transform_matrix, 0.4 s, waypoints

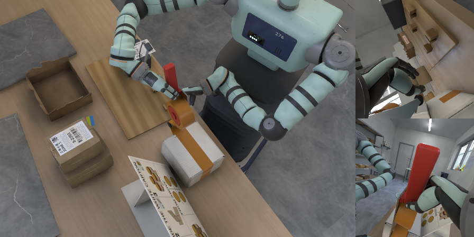R 450 -140 290, -39 54 -75, 38 83 40, 16, tips 12 23 105, 17 51 106, 4 52 105. L 387 -141 92, 89 16 -42, -18 98 0, 27, tips 13 -18 104, 17 -58 105, 4 -59 106. Base. Camera 998 182 1282, -42 -23 -88, -60 80 8
right matrix: -0.839 0.377 -0.393 0.450 0.122 0.834 0.538 -0.140 0.531 0.403 -0.746 0.290; gripper: 0.016; thumb: 0.012 0.023 0.105; index: 0.017 0.051 0.106; middle: 0.004 0.052 0.105
left matrix: -0.416 -0.180 0.891 0.387 -0.077 0.984 0.163 -0.141 -0.906 -0.001 -0.423 0.092; gripper: 0.027; thumb: 0.013 -0.018 0.104; index: 0.017 -0.058 0.105; middle: 0.004 -0.059 0.106
base: 0.000 0.000 0.000

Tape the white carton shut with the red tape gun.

right matrix: -0.867 0.328 -0.376 0.442 0.027 0.783 0.621 -0.167 0.498 0.528 -0.688 0.289; gripper: 0.001; thumb: 0.017 0.057 0.089; index: 0.016 0.027 0.094; middle: 0.004 0.043 0.101
left matrix: -0.416 -0.181 0.891 0.387 -0.077 0.984 0.163 -0.141 -0.906 -0.001 -0.423 0.092; gripper: 0.014; thumb: 0.013 -0.024 0.104; index: 0.017 -0.049 0.105; middle: 0.004 -0.049 0.106
